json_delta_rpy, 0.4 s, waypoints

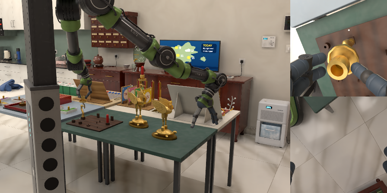R 629 -258 931, 0 0 -100, 100 0 0, 126, tips 0 -75 146, 12 74 147, -12 74 147. L 288 747 915, -27 -3 -96, 96 9 -27, 36, tips 0 27 145, 12 -26 146, -12 -26 147. Base. Camera -312 -1371 1377, 46 86 -21, 88 -47 1

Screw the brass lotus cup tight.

{"right": {"position": {"x": -0.2, "y": -0.5, "z": 0.1}, "rotation": {"roll": 0.1, "pitch": -0.1, "yaw": 0.0}}, "left": {"position": {"x": -0.1, "y": 1.5, "z": -0.1}, "rotation": {"roll": 0.4, "pitch": -0.6, "yaw": 49.3}, "grip": 0.29, "thumb": {"thumb_x": 0.0, "thumb_y": -0.6, "thumb_z": 0.3}, "index": {"index_x": 0.0, "index_y": -0.7, "index_z": 0.4}, "middle": {"middle_x": 0.0, "middle_y": -0.1, "middle_z": -0.1}}, "base": {"forward": 0.1, "left": 0.1, "turn_left": 0.0}}
